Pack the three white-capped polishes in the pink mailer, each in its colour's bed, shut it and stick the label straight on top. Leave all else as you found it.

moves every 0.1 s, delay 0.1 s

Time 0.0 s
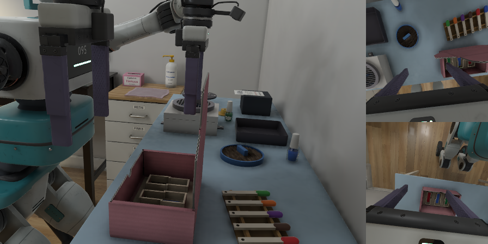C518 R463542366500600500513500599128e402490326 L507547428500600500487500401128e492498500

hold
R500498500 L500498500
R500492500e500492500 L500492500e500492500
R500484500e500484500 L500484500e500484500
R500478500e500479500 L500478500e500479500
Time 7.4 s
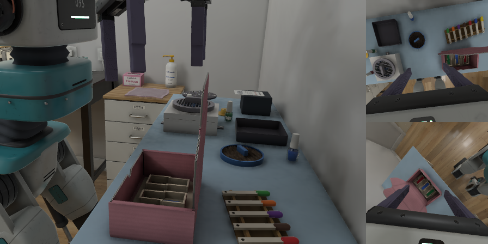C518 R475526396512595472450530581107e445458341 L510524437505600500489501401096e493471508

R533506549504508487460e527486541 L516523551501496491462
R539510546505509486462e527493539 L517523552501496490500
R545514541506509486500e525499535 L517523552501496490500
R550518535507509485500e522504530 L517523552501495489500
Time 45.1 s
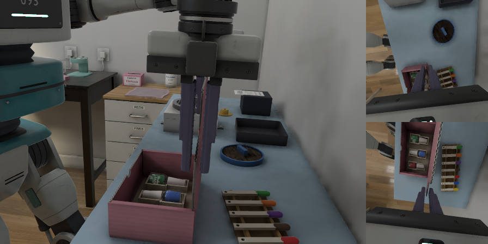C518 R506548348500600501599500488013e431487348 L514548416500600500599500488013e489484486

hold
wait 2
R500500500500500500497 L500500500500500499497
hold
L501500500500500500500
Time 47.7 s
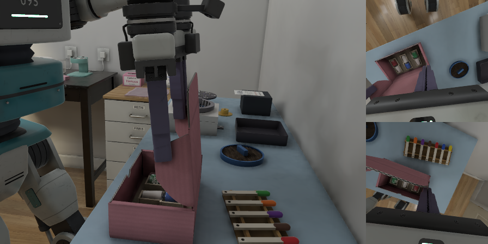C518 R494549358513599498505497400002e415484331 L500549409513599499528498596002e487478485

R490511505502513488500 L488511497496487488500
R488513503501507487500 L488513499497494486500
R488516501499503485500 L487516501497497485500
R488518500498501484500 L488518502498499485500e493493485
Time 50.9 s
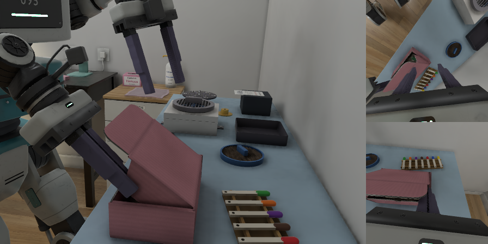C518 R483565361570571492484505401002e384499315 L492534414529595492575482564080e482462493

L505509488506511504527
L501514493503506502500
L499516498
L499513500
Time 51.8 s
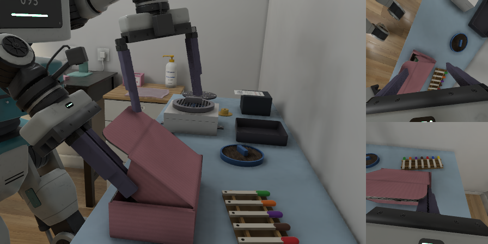C518 R483565361570571492484505401002e384499315 L494541408520598497586483548128e483468484

L501502500
hold
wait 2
R501501500500501501522
hold
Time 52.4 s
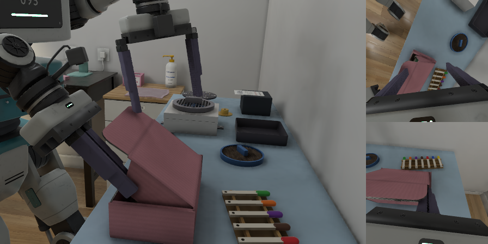C518 R483565361569572492484505401002e384499315 L494541408520598497586484548128e483468484

hold
hold
R500500500500500500500
hold
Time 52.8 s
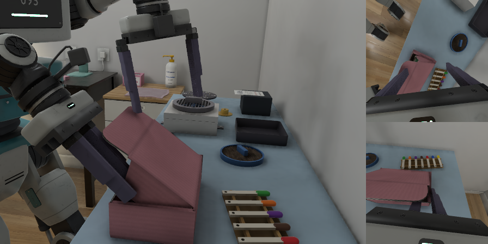C518 R483566361569572492483505402024e385499316 L494541408520598497586484548128e483468484

R498498500
R495494500
R491489501
R486485501
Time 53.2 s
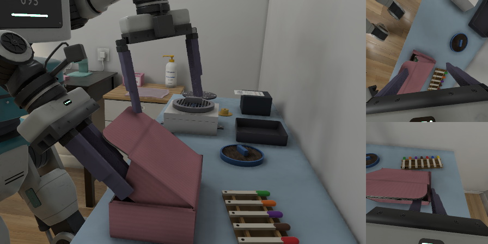C518 R482564361569572492483505402024e384498315 L494541408520598497586483548128e483468484

R485485497
R487489490
R493494482500500501500 L499503500
R500497476500500502500 L496508500
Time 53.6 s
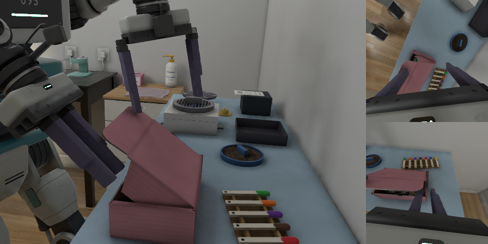C518 R476558359569572492483505401024e376497314 L494541408520598497586483548128e483468484

R512496476501499507500 L494514501
R527490482501498516500 L492518501
R537485490501498522500e560471512 L492519501
R540483499502498524500 L493519501
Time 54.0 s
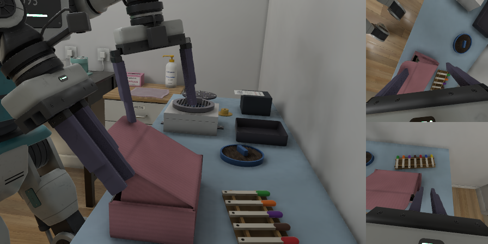C518 R484555350556582494485503401024e378493315 L491547408520598497586483548128e484470484

R538487508503498524540 L494519501e500503496
R536500520503499523540 L494519501e501504497
R533512531502499520540 L495520501e502508496
R528521537501499517540 L496521501e502509496
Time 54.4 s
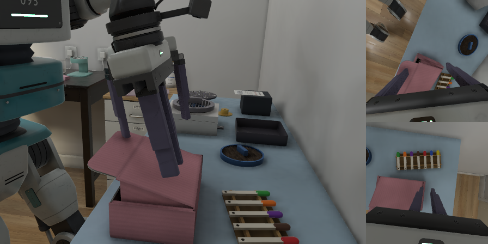C518 R500552356524597499487502401024e410483328 L488555408521598497586483548128e484472483

R523524537500499514540 L497517501
R519523532500499511526 L498509501
R514521524500499508500
R508519513500500504500
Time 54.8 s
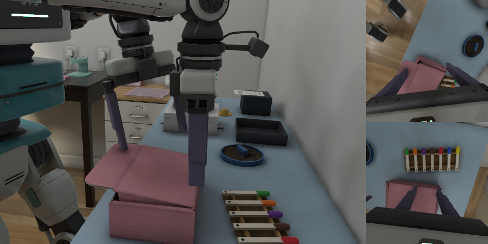C518 R509562371502600500489500401064e433489350 L487561409520598497586483548128e485475482

R503518504
R502518500500500500500
R501515500500500500500
R501508500
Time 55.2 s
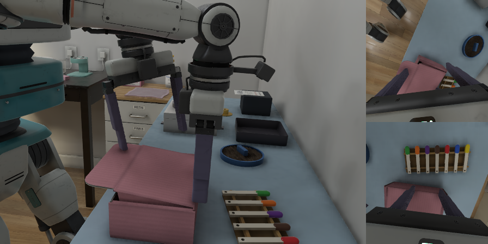C518 R510569373500600500489500401080e438494358 L487561409521598497586483548128e485475482

R500507500
hold
hold
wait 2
L495508500500500501500
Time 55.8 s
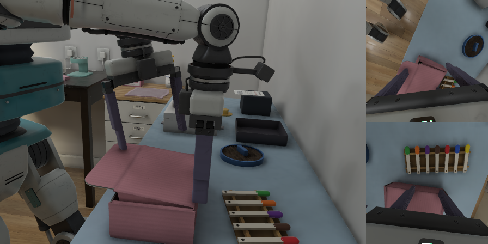C518 R510569373500600500489500401080e438494358 L487561409521598497586483548128e485475482

L488516501501500502500
L487520502501500502500
L490520502500500502500
L493521501
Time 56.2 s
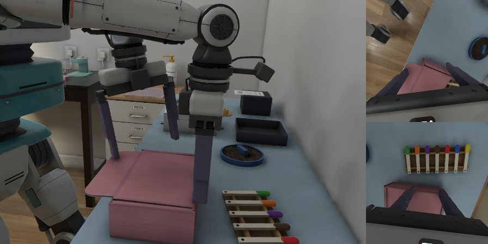C518 R510569373500600500489500401080e438494357 L483567409518598498586485548127e486477480

L494522501
L497524501
L500523501
L503516501
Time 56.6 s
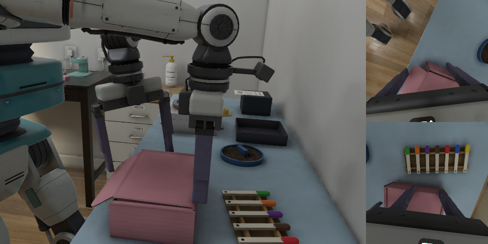C518 R510569373500600500489500401080e438494357 L480576409516599497587487548128e486482479

L505508500
L506501499501500498500
L507498499500500497500
L509494499500499496500
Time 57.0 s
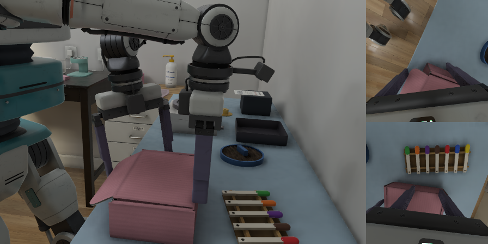C518 R510569373500600500489500401080e438494357 L480579409517598498587486547128e486484478

L511490499500499495500
L514486498499499494500
L516483497499498494500
L518480497498497493500
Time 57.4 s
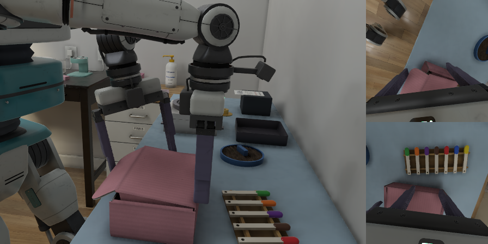C518 R511569373501600500488500401080e438494357 L483574409524597497587480546128e486480478

L517479497498498492500
L515479496499500493500
L514480496500501494500e495485499
L512485496501502496500
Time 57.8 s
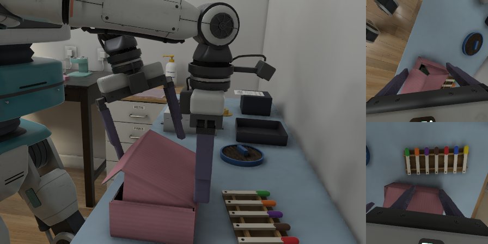C518 R511569373501600500488500401080e438494357 L487567409531595496585473545128e485476479

R497509501 L509491496501502498500
L507495497500501499500
hold
hold
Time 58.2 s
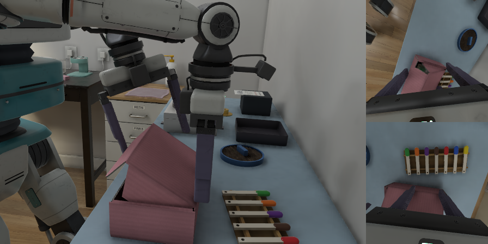C518 R511569373501600500488500401080e438494357 L489563408533594496587471541128e484473478

hold
L511498495502506498500
L516497491504513496485
L515498489505516496500
L511499488506517496467
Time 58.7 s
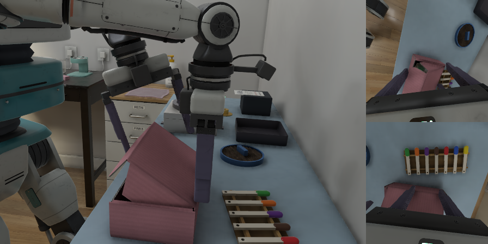C518 R511569373501600500488500401080e438494357 L492563406535594496591468527128e483474477

L504500488506516496500
L499501492505513496475
L497502495503508498500
L498502497501504501500
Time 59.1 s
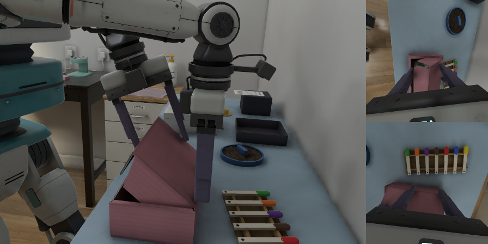C518 R511569373501600500488500401080e438494357 L492563402538593496593463506085e482474473

L500503498500501504500
L501504498500500506500
L502507498501500510500
L502509498501500514500
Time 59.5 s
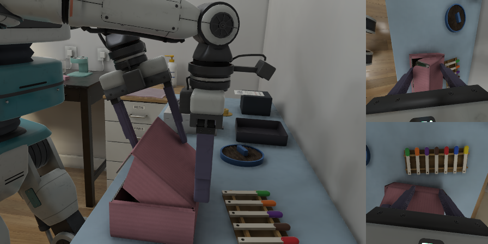C518 R511569373501600500488500401080e438494357 L492563401534594496594466501087e482475473

L501512499501499517500
L499514499501498518500
L496516500502499519500
L496515500501499518506
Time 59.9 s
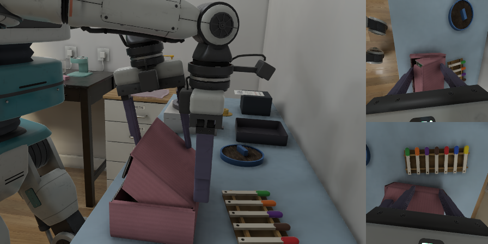C518 R511569373501600500488500401080e438494357 L493565401519598499598481501087e484480474

L496512501500499513500
L494510502500499508510
L494513502
L496511501
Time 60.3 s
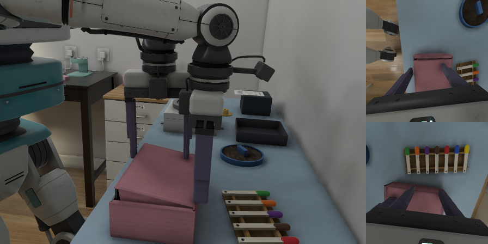C518 R511569373500600500488500401080e438494358 L490569401502600500600498501096e485486474

L496508501
hold
hold
R500498500 L497496501
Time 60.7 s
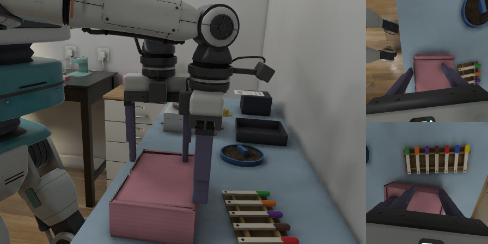C518 R511569373500600500488500401080e438494358 L490570401503600500600497501096e486486475

R500487500 L498485503501500504460
R499471498 L504474512500500501460
R497461494 L509470524499500499460
R493460482 L514476537499500497500
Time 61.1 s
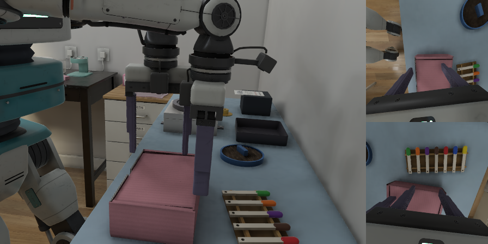C518 R510563373500600500489500401080e437491357 L490564404501600500600499501096e486483477

R488463471 L519484548500501496460e506482547
R486467467 L521489553500501495464
R486471470 L521490554500501494500
R490479477 L521492554500501494500
